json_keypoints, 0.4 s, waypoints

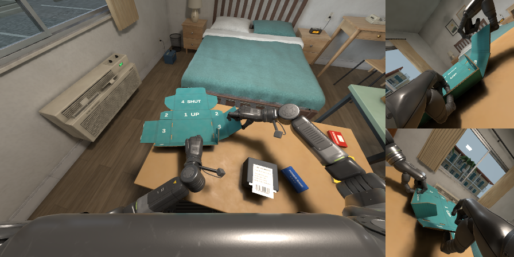R 457 -202 901, 16 44 -88, 31 83 47, 27, tips 16 18 107, 16 76 108, 6 43 74, -10 40 66, -22 39 60. L 375 -24 841, 54 0 -84, -84 6 -54, 0, tips 18 -38 105, 19 -52 107, 7 -45 63, -10 -43 56, -22 -42 51. Base. Head 0 54. Camera 70 -2 1411, 57 0 -82, 0 -100 0
{"right": {"points": [437.7, -254.1, 1007.5, 450.0, -221.2, 890.4, 464.6, -182.2, 912.3], "thumb": [16.2, 17.6, 106.8], "index": [16.1, 76.0, 108.0], "middle": [6.4, 43.4, 73.8], "ring": [-9.7, 40.4, 65.9], "little": [-21.5, 38.7, 60.1]}, "left": {"points": [310.8, -24.4, 941.8, 367.0, -23.8, 835.3, 383.8, -25.1, 846.0], "thumb": [18.3, -37.9, 105.4], "index": [19.2, -52.2, 107.0], "middle": [6.6, -45.3, 62.7], "ring": [-10.5, -42.5, 56.0], "little": [-22.0, -41.6, 51.2]}, "base": [0.0, 0.0, 0.000], "head": [-0.001, 0.943]}

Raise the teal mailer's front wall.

{"right": {"points": [447.3, -174.7, 1049.3, 454.2, -149.1, 929.9, 465.7, -107.7, 948.7], "thumb": [16.3, 18.0, 106.6], "index": [16.0, 76.0, 107.9], "middle": [6.4, 43.4, 73.9], "ring": [-9.8, 40.5, 65.8], "little": [-21.1, 39.1, 59.7]}, "left": {"points": [315.2, -23.5, 935.3, 370.4, -22.8, 828.3, 387.3, -24.2, 838.9], "thumb": [21.3, -59.3, 90.5], "index": [24.1, -32.1, 90.4], "middle": [6.6, -44.8, 62.9], "ring": [-10.2, -42.4, 56.0], "little": [-21.3, -40.8, 51.8]}, "base": [-0.2, 0.0, 0.000]}
